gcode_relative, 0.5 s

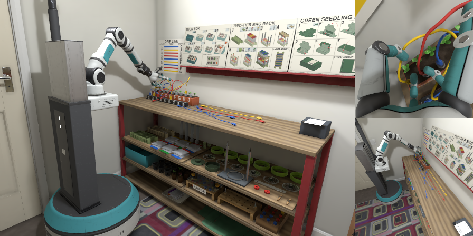R 810 189 927, 83 -10 -55, -54 6 -84, 47, tips 0 -31 133, 112 -37 129, 18 25 133, -19 25 133, -113 -37 129. Base. Camera -622 -1312 1173, 71 65 -27, 68 -74 2

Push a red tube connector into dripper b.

G91 G1 X0.7 Y1.2 Z-4.0 A0.3 B-0.2 C0.5 S32.9
M100 (thumb) 0.0 8.7 -0.1
M100 (middle) -3.9 -5.2 0.0
M100 (ring) 3.4 -4.8 0.0
